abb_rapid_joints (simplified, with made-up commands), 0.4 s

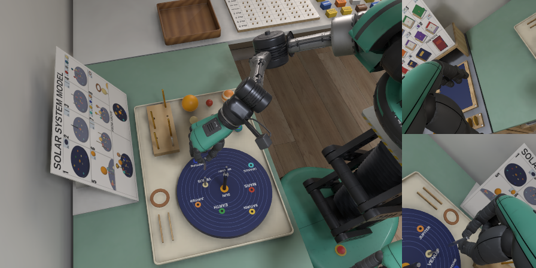R joints 68 34 -49 106 35 -92 47, 586 -115 186, 5 -2 -100, 100 2 5, 0, tips 15 38 124, 16 56 125, 7 44 70, -10 41 62, -22 39 57. L joints 71 75 -25 136 81 -100 52, 404 252 320, 0 0 -100, -100 -1 0, 96, tips 15 12 123, 21 -106 124, 4 -106 125, -12 -107 122, -28 -104 102. Torso joints 203. Base. Camera 717 257 911, -17 -52 -84, -94 34 -2
T_ROB_R: MoveAbsJ [68.3,33.7,-48.9,105.9,35.3,-92.1,47.4], v10, fine, tool0;
T_ROB_R: g_MoveTo 0.0;
T_ROB_R: Set_thumb [15.2,38.0,124.4];
T_ROB_R: Set_index [16.0,56.0,125.5];
T_ROB_R: Set_middle [6.7,44.0,69.8];
T_ROB_R: Set_ring [-10.0,40.8,62.2];
T_ROB_R: Set_little [-21.8,39.3,56.7];
T_ROB_L: MoveAbsJ [71.4,75.5,-24.9,135.9,80.6,-99.6,51.8], v10, fine, tool0;
T_ROB_L: g_MoveTo 96.0;
T_ROB_L: Set_thumb [15.1,12.0,123.1];
T_ROB_L: Set_index [21.1,-105.7,124.2];
T_ROB_L: Set_middle [4.0,-106.2,125.3];
T_ROB_L: Set_ring [-12.5,-106.9,121.5];
T_ROB_L: Set_little [-28.1,-104.4,102.2];
Set_torso [202.6];
Set_base [0.0,0.0,0.0];

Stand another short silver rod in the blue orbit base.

T_ROB_R: MoveAbsJ [65.1,27.3,-56.4,104.4,30.2,-83.9,45.9], v300, fine, tool0;
T_ROB_R: Set_thumb [15.3,41.1,124.4];
T_ROB_R: Set_index [16.4,53.4,124.7];
T_ROB_R: Set_middle [6.6,43.9,69.6];
T_ROB_R: Set_ring [-10.1,40.0,62.9];
T_ROB_R: Set_little [-21.5,39.3,56.7];
T_ROB_L: MoveAbsJ [71.5,75.4,-24.9,135.9,80.7,-99.7,51.8], v10, fine, tool0;
